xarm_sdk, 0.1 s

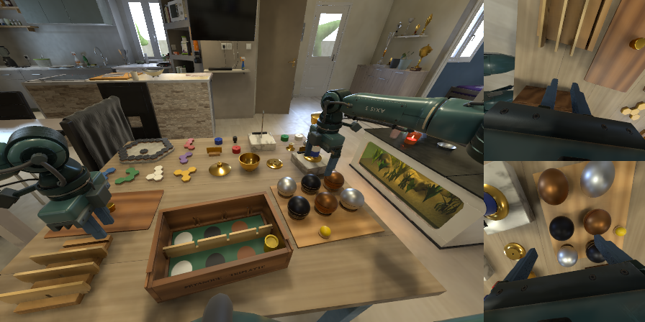R 561 -326 151, 0 0 -100, -99 -12 0, 110. L 378 282 144, 0 0 -100, 100 7 0, 26. Base. Camera 117 -10 486, 82 -9 -57, -11 -99 0
right.set_servo_cartesian([560.6, -325.9, 150.9, 179.8, 0.0, -83.0])
right.set_gripper_position(850)
left.set_servo_cartesian([378.1, 281.6, 144.0, 179.8, 0.2, 93.9])
left.set_gripper_position(199)
base.move(0.0, 0.0, 0.0)

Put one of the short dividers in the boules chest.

right.set_servo_cartesian([560.8, -326.0, 150.8, 179.7, 0.0, -83.0])
left.set_servo_cartesian([379.5, 346.0, 143.5, 180.0, -0.1, 93.1])
base.move(-0.2, -0.1, 0.0)
